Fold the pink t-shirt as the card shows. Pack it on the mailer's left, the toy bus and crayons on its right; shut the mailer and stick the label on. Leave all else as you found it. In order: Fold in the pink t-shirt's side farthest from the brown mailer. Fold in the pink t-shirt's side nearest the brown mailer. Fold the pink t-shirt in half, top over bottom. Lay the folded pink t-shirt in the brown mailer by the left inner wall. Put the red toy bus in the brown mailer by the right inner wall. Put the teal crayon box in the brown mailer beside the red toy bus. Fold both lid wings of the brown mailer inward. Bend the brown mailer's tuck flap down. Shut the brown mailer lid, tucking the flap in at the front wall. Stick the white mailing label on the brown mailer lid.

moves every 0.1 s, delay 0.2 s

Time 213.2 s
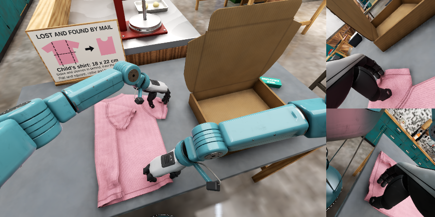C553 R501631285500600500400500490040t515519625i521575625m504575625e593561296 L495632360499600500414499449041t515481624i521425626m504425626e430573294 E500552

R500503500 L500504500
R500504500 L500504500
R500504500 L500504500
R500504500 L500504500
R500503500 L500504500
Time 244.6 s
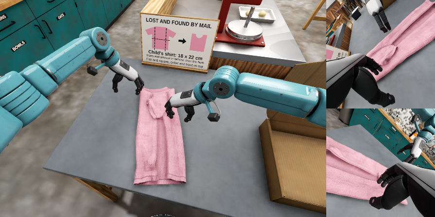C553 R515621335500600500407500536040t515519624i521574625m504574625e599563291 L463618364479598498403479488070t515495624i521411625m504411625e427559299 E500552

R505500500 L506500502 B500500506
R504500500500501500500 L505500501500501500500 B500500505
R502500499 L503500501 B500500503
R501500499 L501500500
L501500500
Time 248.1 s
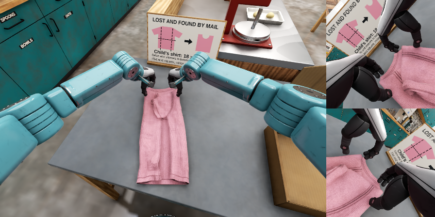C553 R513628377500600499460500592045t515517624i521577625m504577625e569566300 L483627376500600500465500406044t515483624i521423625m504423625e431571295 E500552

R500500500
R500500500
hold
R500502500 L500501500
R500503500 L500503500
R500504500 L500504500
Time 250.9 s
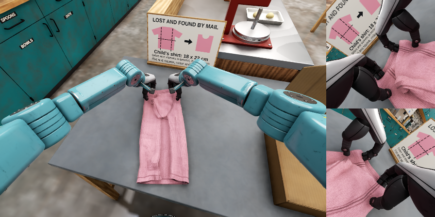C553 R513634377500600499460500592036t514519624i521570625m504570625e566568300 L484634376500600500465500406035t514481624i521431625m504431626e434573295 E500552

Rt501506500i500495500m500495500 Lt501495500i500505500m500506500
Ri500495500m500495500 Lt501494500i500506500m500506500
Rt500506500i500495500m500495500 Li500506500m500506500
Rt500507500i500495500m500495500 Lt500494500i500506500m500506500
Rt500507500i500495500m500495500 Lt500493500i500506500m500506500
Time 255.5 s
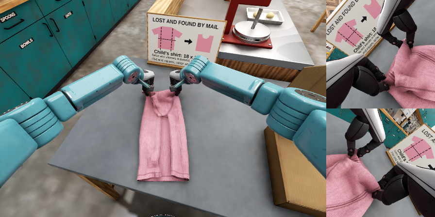C553 R513628375500600503461498592000t516533624i521547624m507546625e571567299 L483628374500600502465502406001t515468625i521452625m503452626e430573294 E500552

R501486492503500500500m499492496 L500487492503500500500
R501487491502500500500 L500487492503500500500t502474490
R500489492502500500500t502523492 L500489492502500500500
R500491493i499486493 L500491493501500500500i497515493
R500495496501500500500m501494496 L500496496501500500500
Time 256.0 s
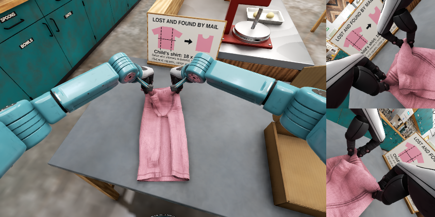C553 R513621372500600508460493592000t516533624i520547624m504546625e578566299 L483621371500600508465507407001t516467625i522452625m502452626e424573293 E500552

L500499499t502475491
Ri499485493 Lm503508495
Rt502522492
R500500499 L500499499
R500496495501500500500 L500496495501500500500m501509495
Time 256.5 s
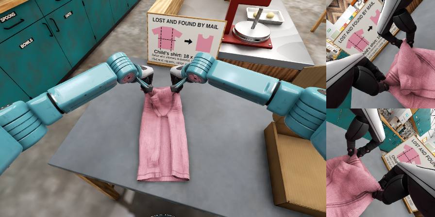C553 R513619370500600509460492591000t516534624i521548625m504547625e580566298 L483619369500600509465508407001t515467625i520451625m503452626e422573292 E500552

R501492491503500500500 L499492491502500500500
R501489487504500500500 L499489486504500500500
R501488484504500500500e514497496 L499488484505500500500
R501489482504500500500e515498496 L500489482505500500500
R501491481505500499500e513501495 L500491481504500500500e487501494
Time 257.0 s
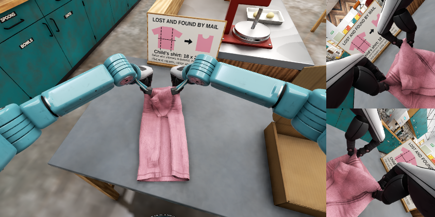C553 R513615366500599513461488591000t516534624i522547625m504546625e584566297 L483615365500599513465512407001t515467625i520451625m505452626e418574290 E500552

R501494480505500499500 L500493481504500500500
R500494480505500500500 L499493480505500500500
R500495479504500500500 L499495479505500500500
R501495480504500500500 L500496479504500501500
R500497482504500500500 L500497482504500501500
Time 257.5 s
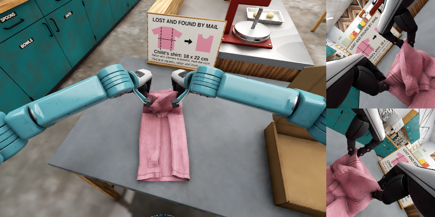C553 R514611356500597523460479589000t516534624i522547625m504546625e591567294 L483611355500598522465521409001t515467625i520451625m505452626e412575286 E500552

R500499485503500500500 L500499485503500500500
R500500491 L500500492
L500500497
hold
hold
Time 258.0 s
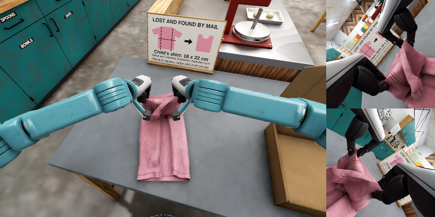C553 R514609349499596528460475588000t516534624i522547625m504546625e594569291 L483609348500596527465525410001t515467625i520451625m505452626e408578283 E500552

hold
B496500500
B483500500
B467500500
R500498496501500500500 B456500500
B453500500
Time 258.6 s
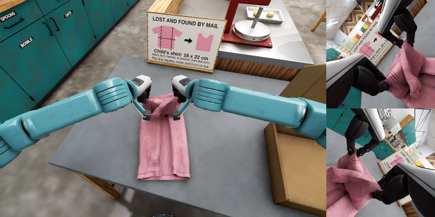C553 R514610349500596527460475588000t516534624i522547625m504546625e594569290 L483610347500596526465525410001t515467625i520451625m505452626e408578281 E500552

B458500500
B471500500
B488500500
hold
hold
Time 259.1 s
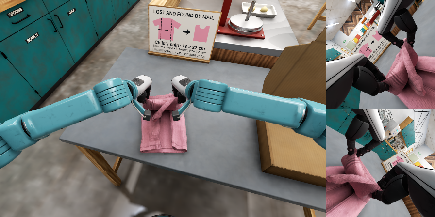C553 R514609349500596528460474588000t516534624i522547625m504546625e594569292 L484609348500596527465525410001t515467625i520451625m505452626e408578284 E500552

hold
hold
hold
hold
hold
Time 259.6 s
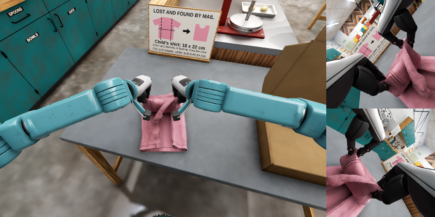C553 R514609349500596528460474588000t516534624i522547625m504546625e594569291 L483609348500596527465525410001t515467625i520451625m505452626e408578283 E500552

hold
hold
R500501497501500500500 L500501497501500500500
R500502493503500500500 L501502493503500500500
R500503489504500500500 L501503490504500500500
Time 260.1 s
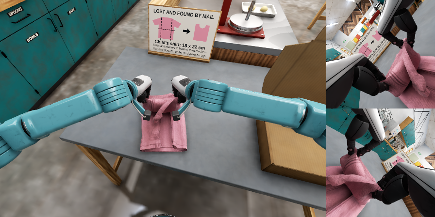C553 R514609349500596528460474588000t516534624i522547625m504546625e594569291 L483609348500596527465525410001t515467625i520451625m505452626e408578283 E500552

R500505487505500500500 L500504488505500500500
R500506486506500500500 L500506487506500501500
R500506486506500500500 L500506486506500501500
R501506486505500500500 L501506487506500500500
R500507487505500500500 L500507487505500500500
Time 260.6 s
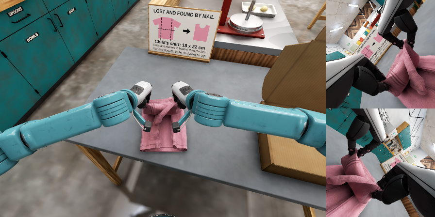C553 R514611344499594535461468586000t516534624i522547625m504546625e596573288 L484611343499594534465532412001t515467625i520451625m505452626e407582279 E500552

R500508488506500500500 L500508488505500500500
R500509488506500500500 L500509488506500500500
R501509487505500500500 L501509488506500500500
R500510488505500500500e502507492 L501510488506500500500
R500511489506500500500e501508492 L500511488506500500500
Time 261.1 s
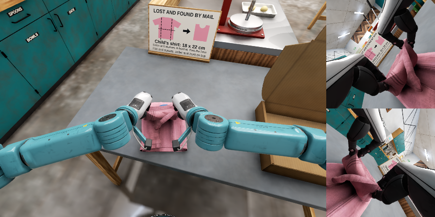C553 R514615337499590545461459582000t516534624i522547625m504546625e597579283 L484615337499590544465541416001t515467625i520451625m505451626e406587273 E500552

R500512489506500500500 L500512488505500500500
R500513489505500500500 L500513489505500500500e499507491
R500512490505500500500 L500513490505500500500
R500511492504499500500 L499511492505500500500
R500508494503500500500 L500508494504500500500
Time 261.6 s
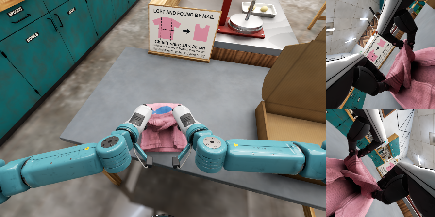C553 R514620332499585553461451578000t516534624i522547625m504546625e598584278 L485620331499585553465549420001t515467625i520451625m505451626e405591266 E500552

R500505497502500500500 L500505497
hold
R500500500
hold
hold
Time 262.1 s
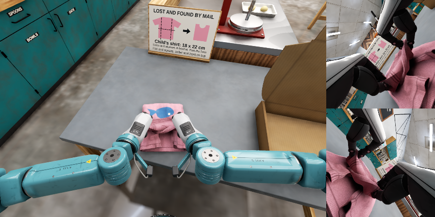C553 R514624329498582557460447575000t516534624i522547625m504546625e598587275 L485624328499582557464553423001t515467625i520451625m505451626e405593263 E500552

hold
hold
R501500501 L499500501
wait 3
R500502499501500500500 L500502499501500501500
R501504497503500500500 L500504497503500501500
R501506497504500500500 L499506496504500500500
R501506497505500500500 L499506497504500500500
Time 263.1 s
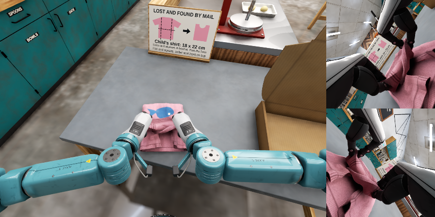C553 R515624329498582558461446575000t516534624i522547625m504546625e598587275 L484624328499582558464554424001t515467625i520451625m505451626e405593263 E500552

R501506497504500500500 L499506497504500500500
R501505497503500500500 L499505497504500500500
R501503498502500500500 L499503498
hold
hold
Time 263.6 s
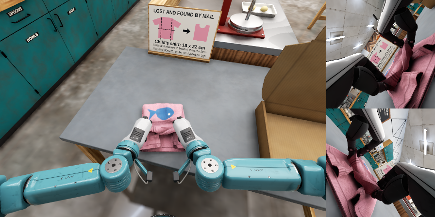C553 R515627328498577563461441571000t516534624i522547625m504546625e598589272 L484627327499577564464559428001t515467625i520451625m505451626e405595260 E500552

hold
Rt501521492i497486493 L500500499499500500500t502476491m500509495
R500499499498500499500t500513495i499495497m500501498 L500499499498500500500t501485495i501507497m499501498
R500498498496500499500t499498499i500515502m499517500 L499498499497500500500t500501499i502487502m499486501
R500498498496500500500t499486500i500521501m500528502 L499498498496500500500t500513499i501478500m500474501
R501498499495500500500t499483501i499522501m500523500 L500498498494500500500t499516500i500478500m501479499
